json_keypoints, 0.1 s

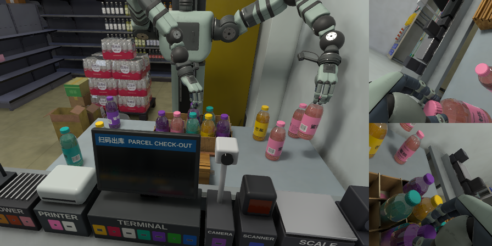R 429 86 119, 0 0 -100, 77 64 0, 18, tips 13 23 104, 17 52 105, 3 56 106, -10 49 102. L 496 502 192, 5 1 -100, -96 27 -5, 18, tips 13 -23 104, 18 -53 105, 3 -56 106, -10 -48 102. Base. Camera 1199 130 468, -86 -10 -49, -12 99 0
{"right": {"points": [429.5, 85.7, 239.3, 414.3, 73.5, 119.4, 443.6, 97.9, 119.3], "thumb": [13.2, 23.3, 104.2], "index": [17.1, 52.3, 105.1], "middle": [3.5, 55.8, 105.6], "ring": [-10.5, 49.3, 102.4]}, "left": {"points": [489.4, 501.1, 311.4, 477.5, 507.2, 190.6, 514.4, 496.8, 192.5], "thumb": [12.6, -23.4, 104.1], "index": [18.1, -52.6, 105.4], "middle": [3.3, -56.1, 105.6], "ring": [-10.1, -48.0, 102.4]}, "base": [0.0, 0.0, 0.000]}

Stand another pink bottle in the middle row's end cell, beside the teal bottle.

{"right": {"points": [429.1, 85.6, 226.1, 420.3, 78.3, 106.1, 438.0, 93.0, 106.1], "thumb": [13.5, 34.7, 101.0], "index": [16.9, 46.8, 103.5], "middle": [3.7, 49.0, 102.8], "ring": [-10.5, 49.2, 102.4]}, "left": {"points": [482.0, 491.3, 351.3, 481.7, 495.9, 230.8, 503.1, 486.8, 232.6], "thumb": [13.9, -38.6, 99.6], "index": [17.5, -42.1, 101.5], "middle": [3.5, -49.3, 102.8], "ring": [-10.1, -47.9, 102.4]}}
